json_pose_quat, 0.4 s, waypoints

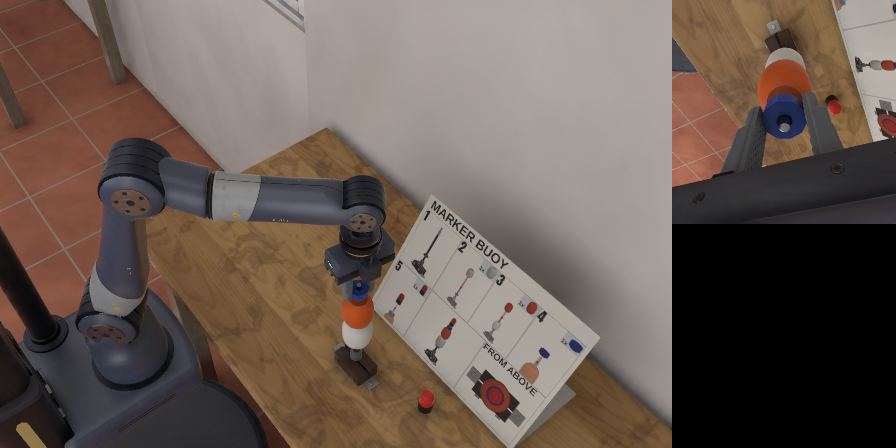R 413 -282 279, -1 0 -100, 99 -15 -1, 34. Base. Camera -56 -819 1302, 40 51 -77, 79 -62 0
{"arm": {"position": [0.413, -0.282, 0.279], "rotation": [0.002, -0.759, -0.651, 0.003], "gripper": 0.034}, "base": [0.000, 0.000, 0.000]}

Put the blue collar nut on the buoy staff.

{"arm": {"position": [0.414, -0.282, 0.273], "gripper": 0.000}}
